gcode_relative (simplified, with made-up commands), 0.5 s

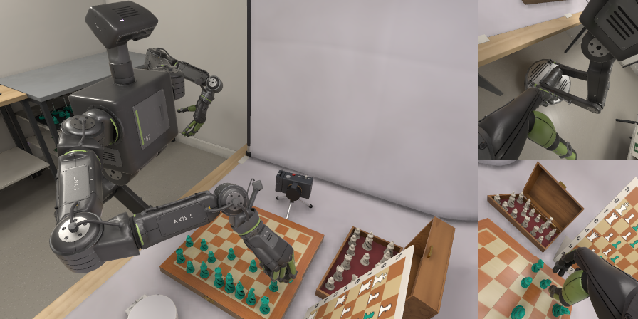R 573 -267 837, 1 -1 -100, 99 -13 1, 24, tips 15 27 124, 23 67 126, 6 67 125, -10 40 66, -21 39 59. L -15 346 856, -85 -20 -48, -49 63 60, 96, tips 15 12 123, 21 -106 124, 4 -106 125, -13 -107 122, -28 -104 102. Base. Camera 659 -722 1453, -30 78 -55, 94 34 -1

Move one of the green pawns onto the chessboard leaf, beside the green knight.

T1 G91 G1 X-0.8 Y-0.1 Z-12.1 A0.0 B0.0 C0.0 S24.4
